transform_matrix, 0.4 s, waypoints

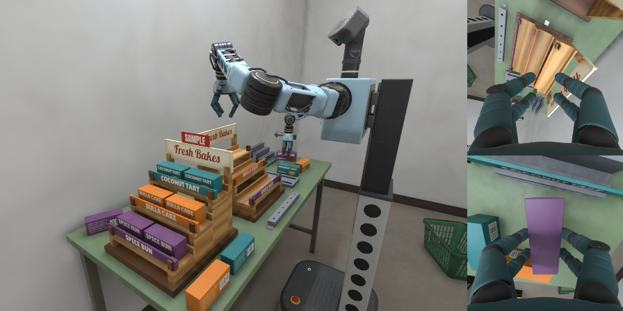R 424 -399 69, 0 0 -100, 21 -98 0, 42, tips 19 -29 131, 19 29 131, -19 29 131, -19 -29 131. L 443 279 408, 9 -22 -97, 93 38 0, 28, tips 19 22 131, 19 -22 131, -19 -22 131, -19 22 131. Base. Camera -95 1050 532, 52 -80 -31, -84 -55 0
right matrix: 0.979 0.206 -0.001 0.424 0.206 -0.979 0.000 -0.399 -0.001 0.000 -1.000 0.069; gripper: 0.042; thumb: 0.019 -0.029 0.131; index: 0.019 0.029 0.131; middle: -0.019 0.029 0.131; ring: -0.019 -0.029 0.131
left matrix: -0.365 0.927 0.090 0.443 0.900 0.376 -0.222 0.279 -0.240 0.000 -0.971 0.408; gripper: 0.028; thumb: 0.019 0.022 0.131; index: 0.019 -0.022 0.131; middle: -0.019 -0.022 0.131; ring: -0.019 0.022 0.131
base: 0.000 0.000 0.000

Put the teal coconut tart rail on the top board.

right matrix: 0.695 0.719 0.000 0.426 0.719 -0.695 0.001 -0.400 0.000 -0.001 -1.000 0.083; gripper: 0.027; thumb: 0.019 -0.020 0.129; index: 0.019 0.014 0.127; middle: -0.019 0.014 0.127; ring: -0.019 -0.014 0.127
left matrix: -0.365 0.927 0.091 0.444 0.899 0.376 -0.223 0.279 -0.241 0.000 -0.971 0.408; gripper: 0.027
